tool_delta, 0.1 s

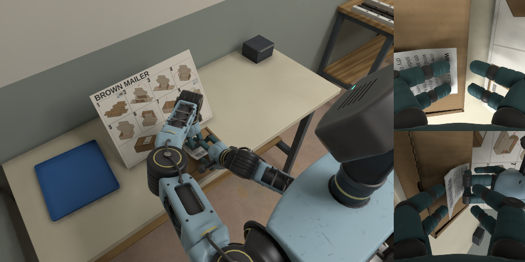R 12 799 606, -47 58 66, -33 -82 47, 37, tips 18 -27 131, 19 26 131, -19 26 131, -19 -26 131. L -50 847 692, -8 99 12, -57 -15 81, 22, tips 19 20 109, 19 -19 109, -19 -19 109, -19 19 109. Base. Camera 1720, -1 75 66, 100 2 0

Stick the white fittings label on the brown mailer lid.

R501501502500500500503t500500500i500502500m500502500r500498500 L500499507500500500508t500499500i500491506m500493506r500500501 B500500500
